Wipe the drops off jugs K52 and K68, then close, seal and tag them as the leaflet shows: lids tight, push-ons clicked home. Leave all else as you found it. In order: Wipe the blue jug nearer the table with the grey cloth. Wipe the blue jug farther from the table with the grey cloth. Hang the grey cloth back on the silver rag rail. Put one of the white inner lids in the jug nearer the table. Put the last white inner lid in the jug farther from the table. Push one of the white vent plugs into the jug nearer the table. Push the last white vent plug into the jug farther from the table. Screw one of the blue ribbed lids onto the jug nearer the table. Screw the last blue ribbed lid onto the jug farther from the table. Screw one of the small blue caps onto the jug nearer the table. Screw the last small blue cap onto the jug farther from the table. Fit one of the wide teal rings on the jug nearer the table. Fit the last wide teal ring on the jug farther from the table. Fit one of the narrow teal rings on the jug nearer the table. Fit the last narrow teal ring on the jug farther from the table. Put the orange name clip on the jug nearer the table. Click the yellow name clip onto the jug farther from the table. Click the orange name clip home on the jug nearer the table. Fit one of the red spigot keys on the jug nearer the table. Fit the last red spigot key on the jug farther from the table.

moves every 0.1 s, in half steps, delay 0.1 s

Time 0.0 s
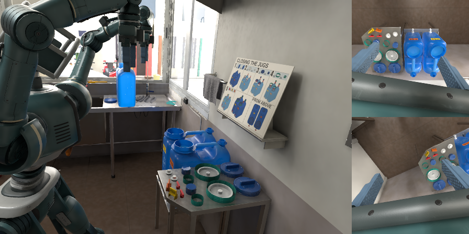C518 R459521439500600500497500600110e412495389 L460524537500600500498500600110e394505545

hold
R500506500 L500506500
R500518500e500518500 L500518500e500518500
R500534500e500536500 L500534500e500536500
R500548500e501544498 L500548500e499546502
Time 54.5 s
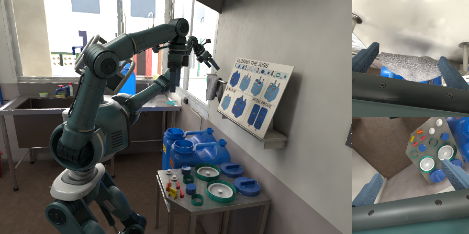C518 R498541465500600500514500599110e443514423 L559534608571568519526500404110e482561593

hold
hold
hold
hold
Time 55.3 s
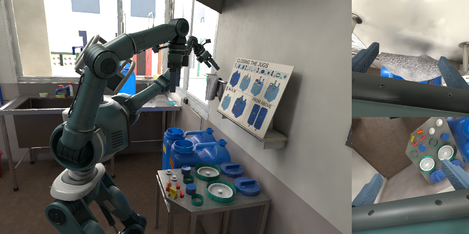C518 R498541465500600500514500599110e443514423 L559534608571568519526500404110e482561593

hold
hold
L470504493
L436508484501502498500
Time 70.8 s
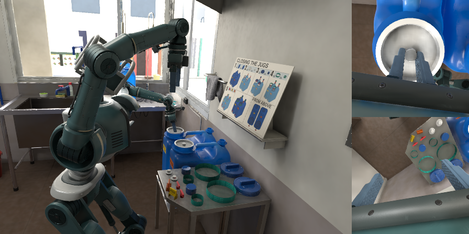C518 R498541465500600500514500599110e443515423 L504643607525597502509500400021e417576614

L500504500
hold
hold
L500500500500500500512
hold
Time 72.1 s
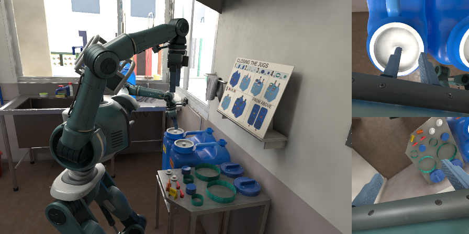C518 R498541465500600500514500599110e443514423 L508632594530596497491500400033e419578614

L536488367496556487500
L535488365494556486500
L528494364493556487500
L518502367491560486500
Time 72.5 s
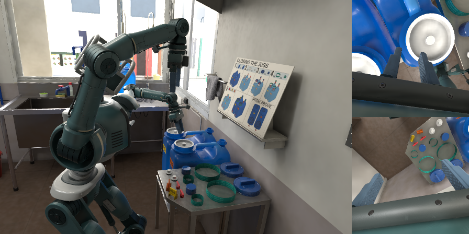C518 R498541465500600500514500599110e443514423 L515630566534592481452500412033e432582616

L501512372489564487500
L484524376486568488500
L463540381483572489500
L445554390482576491500
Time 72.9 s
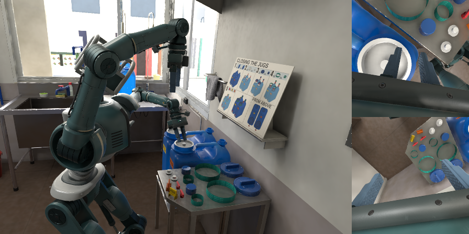C518 R498541465500600500514500599110e442514423 L512635539527586457416499446033e444585615

L433560395481576492500
L429564402480574494500
L442562420483558498500
L470558450491532500500
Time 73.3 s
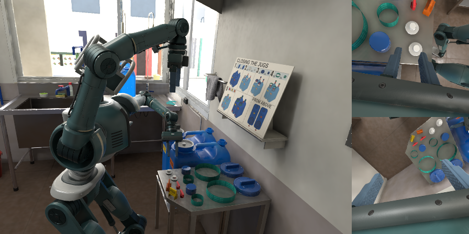C518 R498541465500600500514500599110e442514423 L498648519503579438400500495033e454592613

L489544474496512500500
L497522492
hold
hold
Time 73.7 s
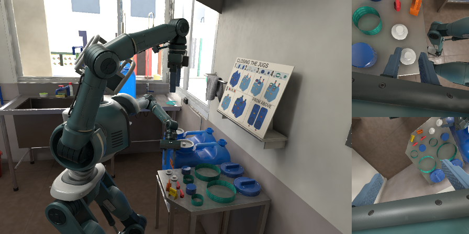C518 R498541465500600500514500599110e443514423 L497654516499577437400500500033e457595612

L500500500
L500510500
L498526499
L498538495e514506494
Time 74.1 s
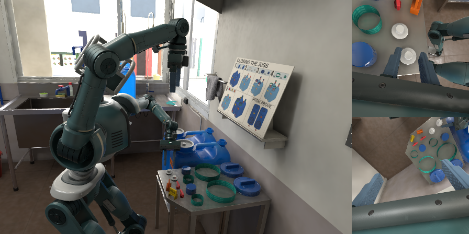C518 R498541465500600500514500599110e443514423 L497656515500577437400500500033e458595611

L498540490
L501530489
L498518495
L499508497500500500475
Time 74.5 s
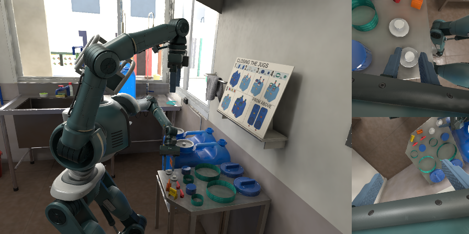C518 R498541465500600500514500599110e442514423 L497662514500577437400500500033e461597610

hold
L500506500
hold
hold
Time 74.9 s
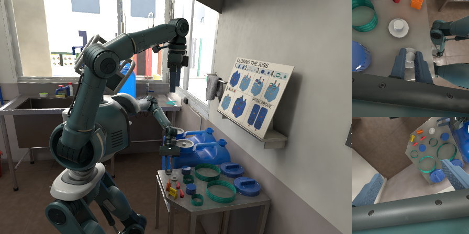C518 R497541465500600500514500599110e442514423 L497662513500577436400500500016e461597610

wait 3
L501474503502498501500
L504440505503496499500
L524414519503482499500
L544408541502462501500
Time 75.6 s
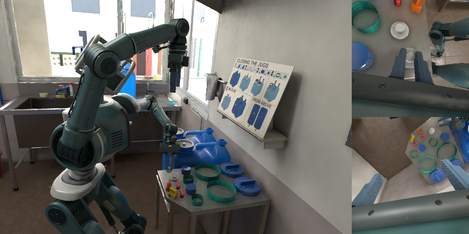C518 R498541465500600500514500599110e443514423 L497654514502578437400500497017e458594612

L569416563500444500500
L584426578498432499500
L591430586498426499500
L591430588501424498500
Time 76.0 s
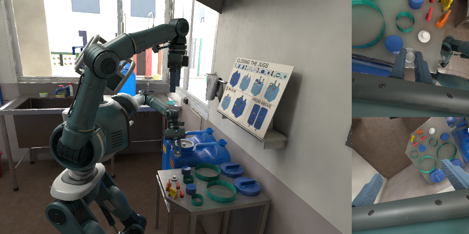C518 R498541465500600500514500599110e443514423 L512637528528578444410500456016e446587615

L590432590501424498500
L590436590501426498500
L591450588501430498500
L593470585500434500500
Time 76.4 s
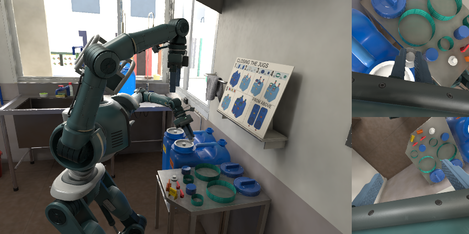C518 R498541465500600500514500599110e442514423 L532623548553578467446500416016e447586615

L597496582500440500500
L600518577501446498500
L600538573501452498500
L596550566503458499500e564518477
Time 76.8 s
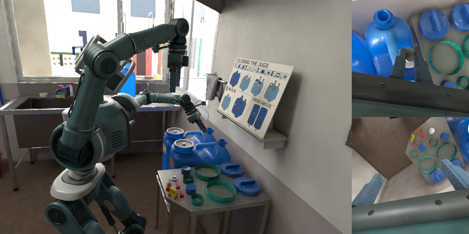C518 R498541465500600500514500599110e442514423 L552622565562578491486500401016e459590611

L579546552503466499500
L557534537501476498500
L529522518500488500500
hold
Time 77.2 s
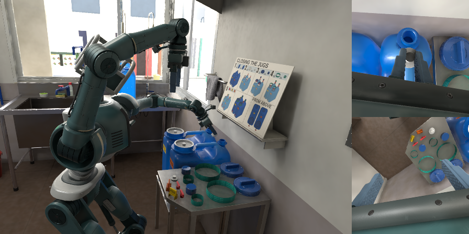C518 R498541465500600500514500599110e442514423 L567630575563578506509500400016e468593608

L500502500
hold
L504502500
L525506500
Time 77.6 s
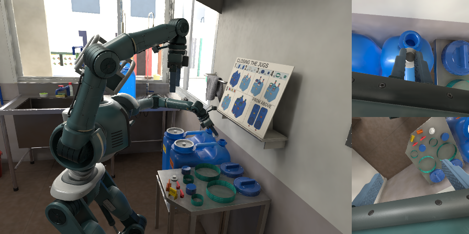C518 R498541465500600500514500599110e442514423 L568631576563578506509501400016e468593608

L547508500501500498500
L555508502
L549510501
L530518500499500497500
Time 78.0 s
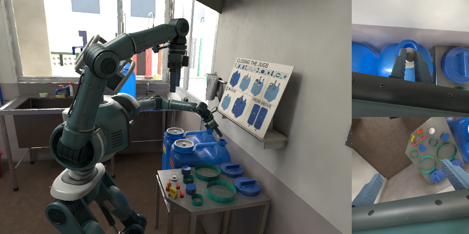C518 R498541465500600500514500599110e442514423 L577633576563577506509501400016e476595603

L511526501
L499530502
L496530500
L492534498
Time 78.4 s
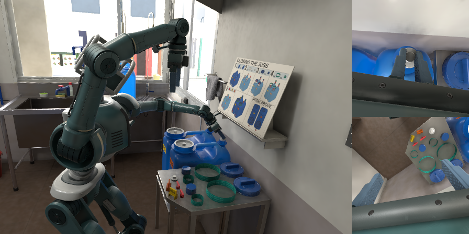C518 R497540465500600500514500599110e442514423 L580637576565576506509500400016e475596603

L489544499
L492542498
L492530498
L495522497
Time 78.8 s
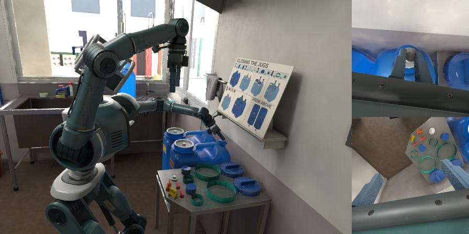C518 R497541465501600500514499599110e442514423 L580639576567574506510500400016e475597603

L497512496
L501504498
L504496497
L504494497
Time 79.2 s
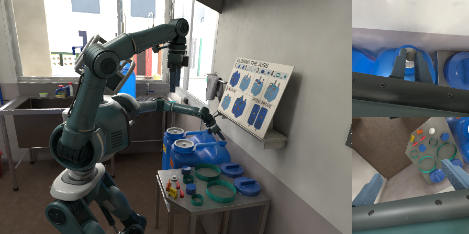C518 R497541465500600500514500599110e442514423 L580639576564576506509500400016e476597602

hold
hold
L500500500500500500500
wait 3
L501500498500500500513
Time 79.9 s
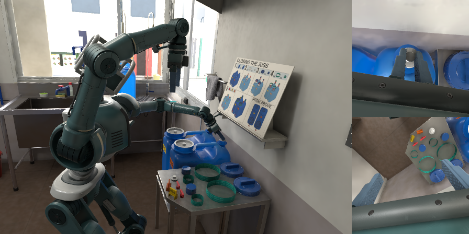C518 R498541465500600500514500599110e442514423 L580639576563577506510500400016e476597602

hold
hold
hold
L489496499
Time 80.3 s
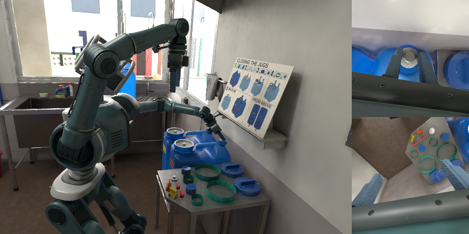C518 R498541465500600500514500599110e442514423 L580639576563577506510500400029e476597602

L463484497
L434472493501504498503
L406470480501510498500
L397482460500520500500
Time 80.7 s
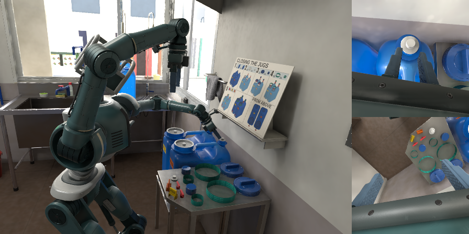C518 R498541465500600500514500599110e443514423 L567634574565576504506500400032e466594608

L402504428501538503500
L411520404501554503500
L412528393499562502500
L411526390499562502500
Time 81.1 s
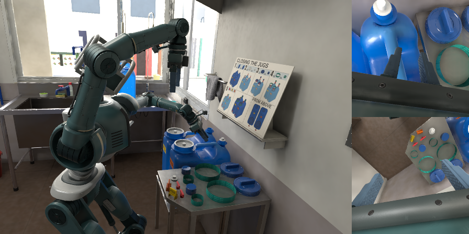C518 R498541465500600500514500599110e443514423 L547636556562577483472501404032e455591613

L408526391501562503500
L407528393501562503500
L409528394499564502500
L407526393499564502500
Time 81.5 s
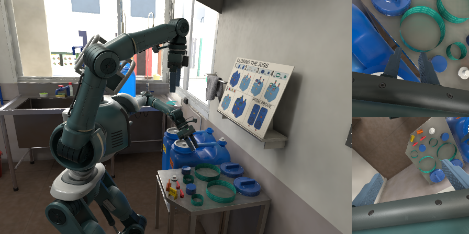C518 R498541465500600500514500599110e443514423 L528642533548577458433501426032e454591613

L406526394499562502500
L407526397499560502500
L411528402499558502500e552526478
L426532416499548502500
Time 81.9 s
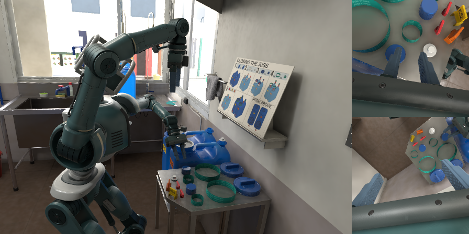C518 R498541465500600500514500599110e442514423 L508647511524578442408500462032e462596610

L461538446500528500500
L486540470500512500500
L499524488
hold
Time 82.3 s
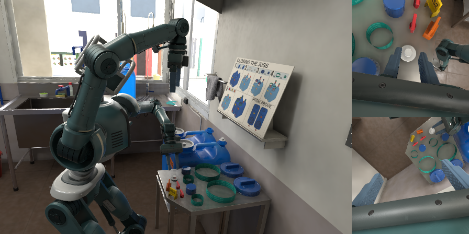C518 R498541465500600500514500599110e443515423 L503654503516578439403501475032e468601606

hold
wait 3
L502498501
hold
hold
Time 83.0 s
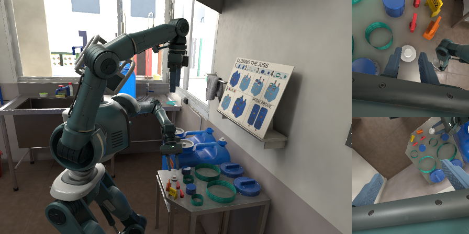C518 R498541465500600500514500599110e443515423 L503654503517578439403501475032e468601606

hold
L501518494
L503534486501498503500
L504540484
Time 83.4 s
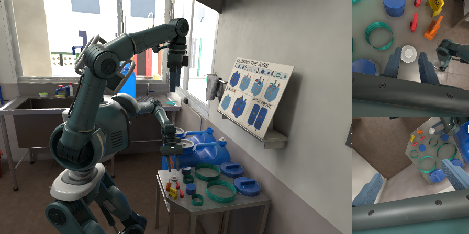C518 R498541465500600500514500599110e443515423 L504658502516578439403500474032e470603605

L502536488
L502524492
L500512496500500500476
L501506498
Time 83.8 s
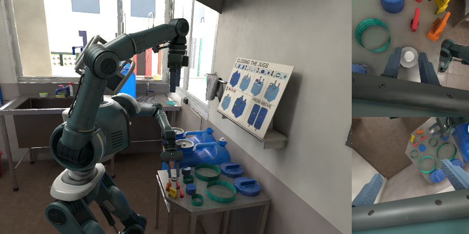C518 R497540465500600500514500599110e443515423 L504662500516578439403500474031e472606603

hold
L502508501
hold
hold
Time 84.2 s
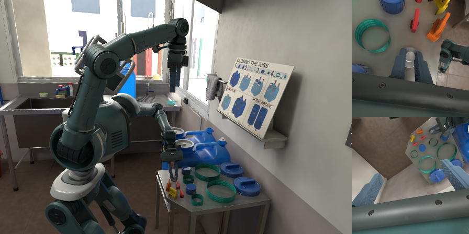C518 R497541465500600500514500599110e443515423 L504662500516578439403500474016e472606603

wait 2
L502474501
L503442506500498500500
L508418529500490500500
L511416560500480500500
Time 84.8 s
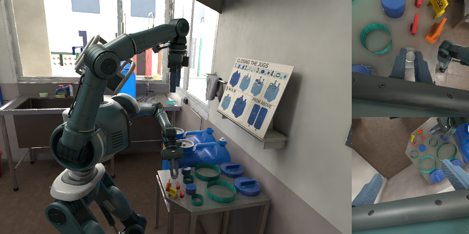C518 R498541465500600500514500599110e443515423 L505655501517578439404500473016e470601605

L520426592500468500500
L524440614500460500500
L526448622500456500500
L527452625500456500500
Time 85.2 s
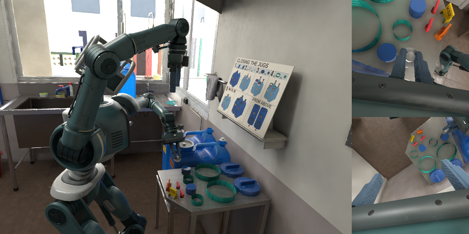C518 R498541465500600500514500599110e443515423 L509640522532578446414500449016e448588615

L532458625500458500500
L535466627500458500500e414466500
L540474627500456500500e431480498
L543482629500456500500
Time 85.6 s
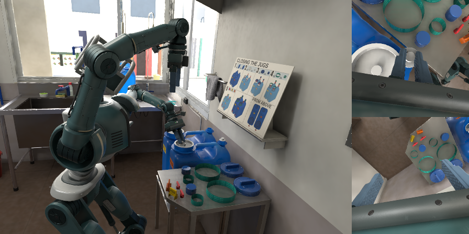C518 R498541465500600500514500599110e443514423 L516631548547578458434499425016e428580616

L548490629502458501500
L551496631503458499500
L551500631503458499500
L551500631500458500500
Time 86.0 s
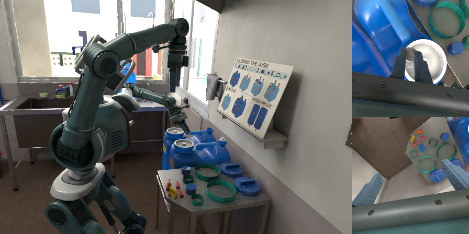C518 R498541465500600500514500599110e442514423 L526629576558578475461500408016e424578615

L553500627500458500500e519510503
L555502624503460499500e529516504
L556504608503466499500
L557506589502472501500
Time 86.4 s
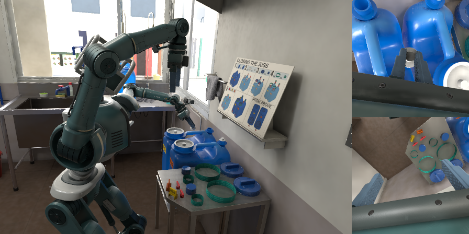C518 R498540465500600500514500599110e442514423 L537629603562578493489500401016e430580616

L560508574502478501500
L563510565501482498500
L560510554501484498500
L550510542501488498500
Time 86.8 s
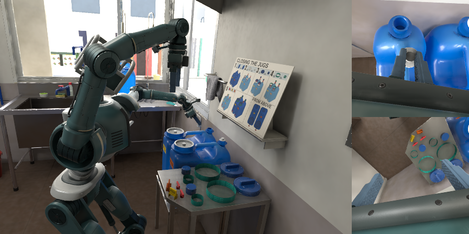C518 R498541465500600500514500599110e442514423 L550631619563578503505500400016e442584615

L529506522502494501500
L511502506502498501500
hold
hold
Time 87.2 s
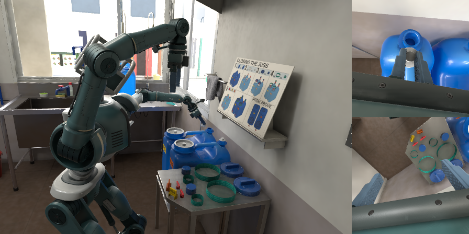C518 R498541465500600500514500599110e442514423 L555632623562578506509500400016e446586615

hold
L500500500
hold
L499500502
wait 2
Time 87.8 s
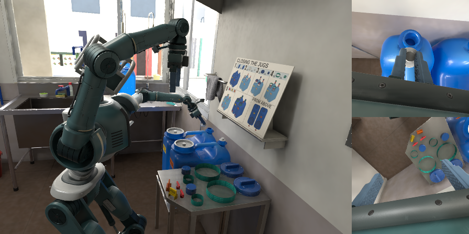C518 R498541465500600500514500599110e442514423 L555632623562578506509500400016e446586615

hold
L523502499
L547506500499500497500
L558508501
L550508504
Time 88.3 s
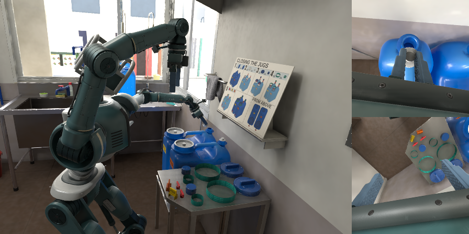C518 R498541465500600500514500599110e442514423 L561632623563577505509500400016e454589613

L530514502
L511524501
L498530499501500498500
L496530498
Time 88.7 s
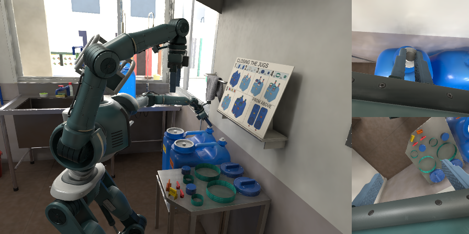C518 R498541465500600500514500599110e442514423 L567636624563577506509500400016e457591612

L493534496
L492536494
L490530493
hold
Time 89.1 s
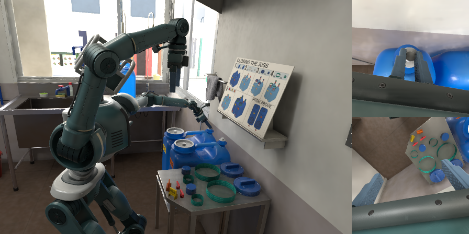C518 R497540465500600501514499599110e442514423 L567638624567574506509500400016e456591612

L494522495
L496512495
L499504497
L502496496
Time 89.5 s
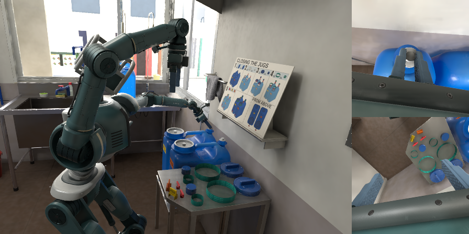C518 R498541465500600500514500599110e442514423 L567638624565575506509500400016e457591612

L501494498
hold
hold
L500498500500500500500
hold
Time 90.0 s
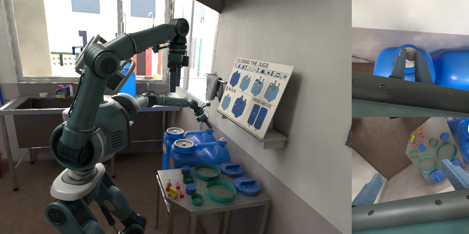C518 R498540465500600500514500599110e442514423 L567638624564577506509500400016e458592612

hold
hold
L500498500500500500513
hold
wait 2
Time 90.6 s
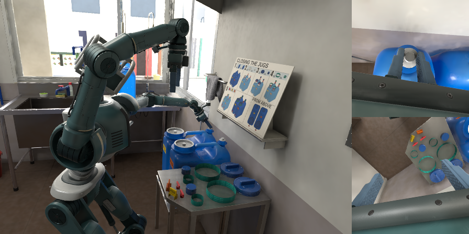C518 R498541465500600500514500599110e442514423 L567638624564577506509499400029e458591612

L498502499
L477492497
L451480495
L429474492
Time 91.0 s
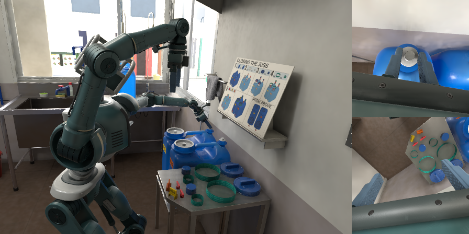C518 R498541465500600500514500599110e442514423 L564637624564577506509500400029e452589614

L423474487500502500505
L435484468500500500500
L452496445499498502500
L466506426499498502500
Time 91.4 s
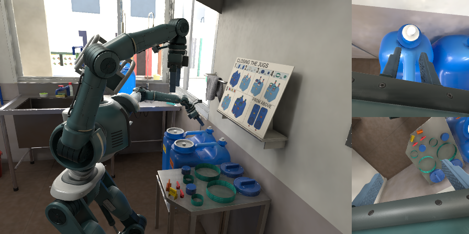C518 R497540465500600500514500599110e442514423 L549632618564577506510500400034e439582616

L476510417499496502500
L480512413499496502500
L480510413499496502500
L482510414499496502500
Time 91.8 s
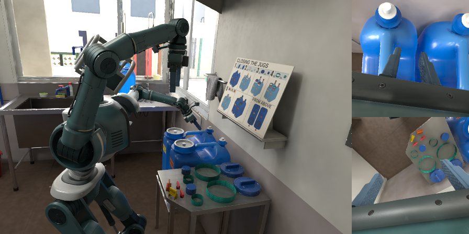C518 R498541465500600500514500599110e442514423 L544634601563578508512500401034e438581616

L485510413499496502500
L489512413499496502500
L494512416501496503500
L504510419499496502500
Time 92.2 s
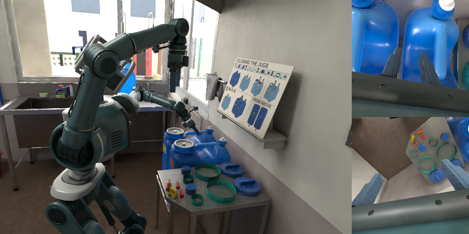C518 R498541465500600500514500599110e442514423 L541637582561578510516500401034e445585615

L510510421499496502500
L516510422
L524510424499496502500
L532510426499496502500e580534468
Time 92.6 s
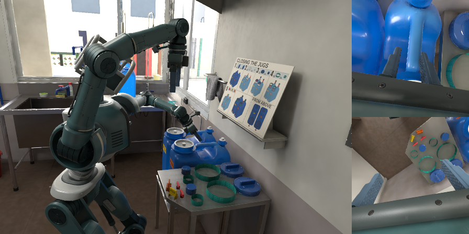C518 R498541465500600500514500599110e442514423 L543639566560579511518500402034e459594611

L538512427499496502500e582532459
L545510431499496502500
L549512433499496502500
L556510432
